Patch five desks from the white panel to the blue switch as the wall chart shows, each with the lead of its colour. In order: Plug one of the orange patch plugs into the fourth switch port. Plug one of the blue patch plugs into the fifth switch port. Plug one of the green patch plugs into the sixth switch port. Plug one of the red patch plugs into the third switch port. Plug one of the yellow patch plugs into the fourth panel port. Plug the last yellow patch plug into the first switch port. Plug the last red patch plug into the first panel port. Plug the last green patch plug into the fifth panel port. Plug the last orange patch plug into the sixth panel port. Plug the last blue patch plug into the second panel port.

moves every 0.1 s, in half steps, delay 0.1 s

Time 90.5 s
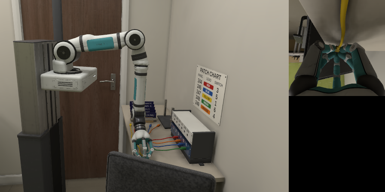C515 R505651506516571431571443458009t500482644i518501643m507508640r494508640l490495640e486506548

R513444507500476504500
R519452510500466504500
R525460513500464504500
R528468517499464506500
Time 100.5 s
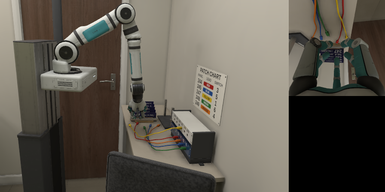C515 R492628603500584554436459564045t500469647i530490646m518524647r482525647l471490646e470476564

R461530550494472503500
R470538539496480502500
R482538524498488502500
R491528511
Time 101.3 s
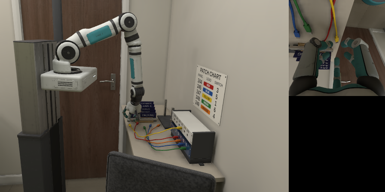C515 R483639616485587548423460550045t500469647i530490646m518524647r482525647l471490646e472485577

hold
hold
hold
R496506504508500499500
R493518507518498498500
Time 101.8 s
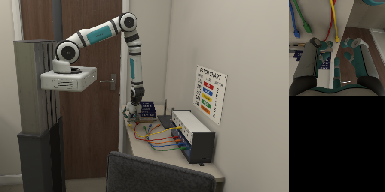C515 R483639616485587548423460550045t500469647i530490646m518524647r482525647l471490646e472485577

R491528509524496498500
R491532513528496499500
R490536515528496497500
R490538515524496496500
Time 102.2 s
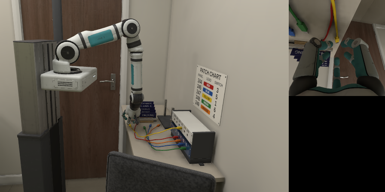C515 R481644619484578561422453541045t500469647i530490646m518524647r482525647l471490646e477495575

R492534515516498500500
R495528514t500502500i499501500m499498500r501498500l501500500
R497516508t500505500i496502500m497496500r503495500l504501500
R498506502500500498500
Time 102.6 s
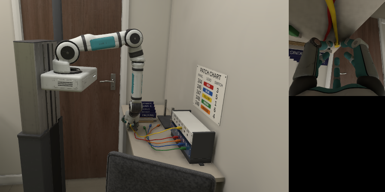C515 R480652622484570569421449533045t500469647i529490646m518524647r482525647l471490646e481506575

Rt500505500i497500501m497496500r503495500l504502500
R498502498t500504500i496500501l504502500
Rt500502499i497500499m497497498r503496498l503501499
Rt500506497i492502496m494492495r506492495l509503496
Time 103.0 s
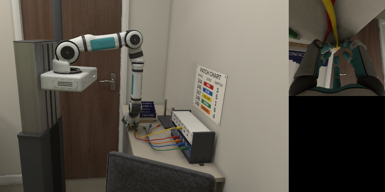C515 R480653623484570569421449533033t500475647i524493646m515520647r485519647l475492646e481507576

Rt500509496i489502495m492490494r508490494l511503495
Rt500505498i495500498m497495498r504496498l505502498
Rl501500500
Rt500503499i496496499m500499500r501499500l501500500
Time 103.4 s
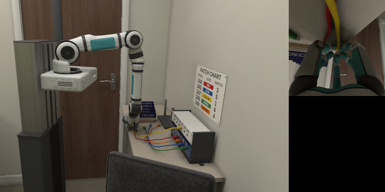C515 R480653623484570569421449533017t500479645i520497644m508512642r492511642l485495643e481508576

Rt500504498i495496498m499498499r501498499l502501499
R498486498t500506498i493496498m498497499r502497499l503501499
R498464498500502500500l503501499
R505444492500510498500
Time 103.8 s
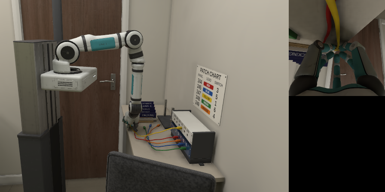C515 R480652623484570569421449534015t500479645i520497644m508511642r493510642l485495642e481507576

R514434483500522498500i493496498
R523440474498532498500t500504498i495502498m498499499r501498499l502501499
R529452469498534498500t500504499i495504498m497497498r503496498l504501498
R531466467498534496500t500496504i506500505m503505505r497504505l495498505
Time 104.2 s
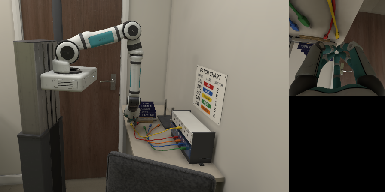C515 R483640620495571570426451545010t500485643i513493642m508509642r493509642l487496642e478494573

R520482478500522498500t500497504i504500505m502504505r498503505l496499505
R505494490t500499503i503500504m501503504r499502504l497500504
R500498498500502500500t500504501i498501501m499498501r502498501l502501501
Rt500505500i495501500m497496500r503496500l504502500
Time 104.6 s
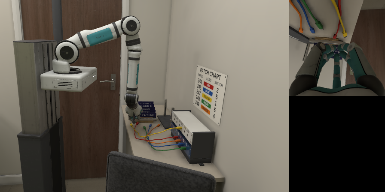C515 R488636615508571570433452557016t500483646i517495647m509513646r491512647l484495646e477490570

Rt500505500i495501500r503496500l505501500
Rt500505500i495502500m497496500r503496500l505501500
Rt500505500i495502500m497496500r504495501l505502500
Rt500506499i494502499m496496499r505494501l506502499
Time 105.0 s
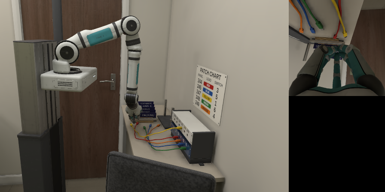C515 R488636616508572569434452557007t500488647i513496647m508510647r494509647l487496647e477489570

R498500500t500498499i500500499m500501499r501499501l500500499
R495502506498496502500t500494499i504498499m502504499r496505497l496499499
R493506511494492503500t500490499i507497498m505507498r492511498l493498498
R492508515494492501500t500489500i510497499m506509499r492511497l491497499
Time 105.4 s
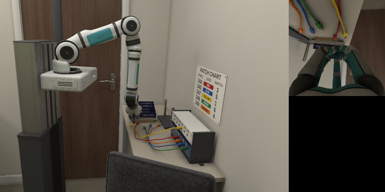C515 R488636616507572569433452557007t500488647i513496647m508510647r494508650l487496648e477490570

R490508515494492501500t500488500i511496500m507510500r492511499l489496500
R490508515494492503500t500488500i512496500m507510500r493510499l488496500
R490506515492490503500t500488500i512496501m507510501r493510500l488496501
R490508515494490503500t500492500i509497500m505507500l491497500
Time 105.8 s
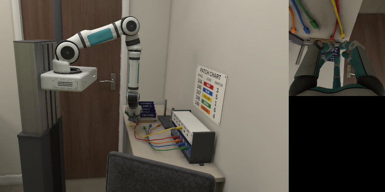C515 R486639620501575566431453555034t500474647i523492646m515520646r486520647l477492646e475490574

R493508513494492503500
R491508513494492503500
R492508515494492501500i501500500l499500500
R490508515494492503500
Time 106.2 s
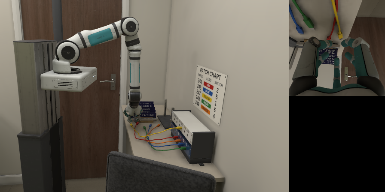C515 R485641623495579561428454553051t500466647i532489646m519527646r481527647l468489646e474491578

R490508515494492503500
R491508513492490503500
R491510513494490503500
R493514513494492501500
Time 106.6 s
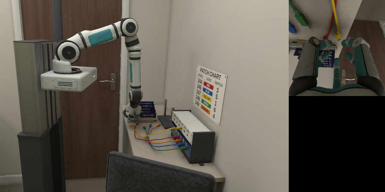C515 R483643626489582557426455550051t500466647i532489646m520527646r480527647l468490647e473492582

R491520513494494501500
R493526511496494502500
R495528506498496502500
R498526502
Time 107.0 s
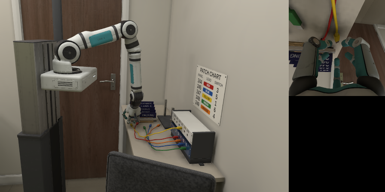C515 R481648629485584553424456548051t500466647i532489646m520527646r480527647l468490647e473495586

R494522497
R488512497
R482502494
R479498494
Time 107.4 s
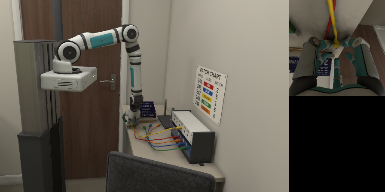C515 R481653629484584552424456548051t500466647i532489646m520527646r480527647l468490647e474500587

R480498494
R480498494
R485492492t500502500i498501500m499499500r502498500l502501500
R497478488500498500500t500502499i497501499m499498499r502497498l503501499
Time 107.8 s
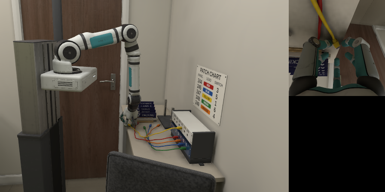C515 R477653628484584552424456548051t500466647i532489646m520527646r480527647l468490647e473499588

R508464479502496502500t500501500i500500501m500500501r501499500l501500500
R516462463506494503500i499500500m500500501r500499500
R516468455508494503500t500504499i494502498m496495498r504495498l506502498
R514478461506494503500t500501500i498501500m499498500r500499500l501500500
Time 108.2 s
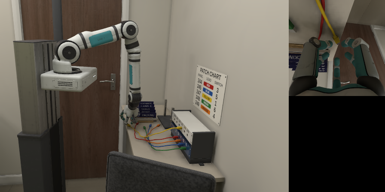C515 R478647624482583553423455545048t500468646i531490647m519527647r482525646l470490646e474494583

R507486473t500504499i495502498m496495498r503496498l505502498
R501492486502498500500t500499501i502499501m501502501r498503501l498499501
Rm501501501r499502501
R500498498
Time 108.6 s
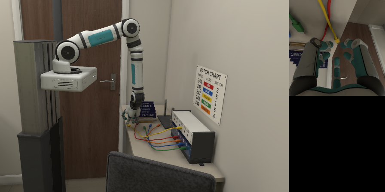C515 R480644618480581555423452542041t500471646i527491645m517523646r484522645l473491645e476492577

Rr499501501l499500501
hold
hold
hold
R495506506504494502500
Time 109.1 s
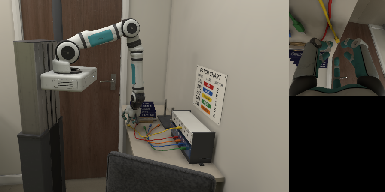C515 R480644618480581555423452542045t500469647i529490646m518525647r482525647l471490647e476493577

R495514514510486503500
R494524520514482505500
R494528520514482505500
R492530519
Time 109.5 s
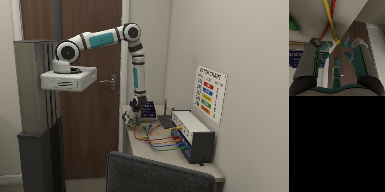C515 R479647622472576558421447530045t500469647i529490646m518525647r482525647l471491647e478498577

R490526515504496500500
R493514507
R496504500
hold
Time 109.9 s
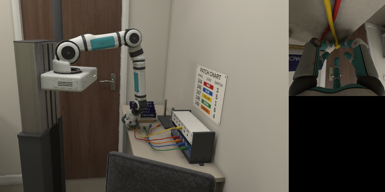C515 R478652624469574559420446526045t500469647i529490646m518525647r482525647l471491647e479505579

Rt500502500i499501500m498498500r501498500l502501500
Rt500505500i496502500m497496500r503496500l505502500
Rt500505500
Rt500502500i498500500m499499500r501499500l501500500
Rt500504498i495501498m496494497r504495497l506502497
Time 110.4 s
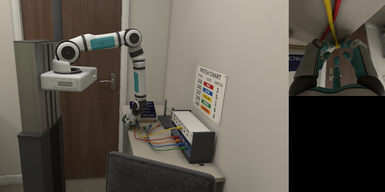C515 R478652624469574559420446526037t500474647i526492646m516521647r484522647l475492647e479506579

Rt500501500i498500500m499499500r501499500l501500500
Rt500501500i499500500m499499500r501499500l501500500
Rt500503499i496501499m497497499r502497499l504501499
Rt500508497i490503496m494491496r506492496l510503496
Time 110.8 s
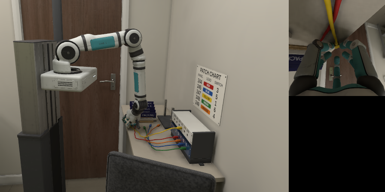C515 R478652624469574559420446526033t500475646i524492646m514520646r485520646l476492646e479505579

R498500500t500505498i494502497m496495497r504495497l506502497
R498502500m498497498
R498502498i497499499
R498502498
